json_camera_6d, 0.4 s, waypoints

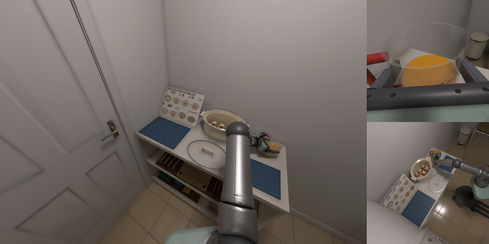R 633 169 867, 97 21 15, -1 62 -79, 100. Base. Head -5 38. Camera 739, 0 -79 -62
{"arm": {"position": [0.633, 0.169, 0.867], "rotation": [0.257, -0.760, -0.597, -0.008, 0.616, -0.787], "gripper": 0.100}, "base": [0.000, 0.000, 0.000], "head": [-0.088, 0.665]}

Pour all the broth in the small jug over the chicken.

{"arm": {"position": [0.624, 0.132, 0.845], "rotation": [0.258, -0.762, -0.594, 0.002, 0.616, -0.788], "gripper": 0.092}, "base": [0.000, 0.000, 0.000], "head": [-0.086, 0.662]}
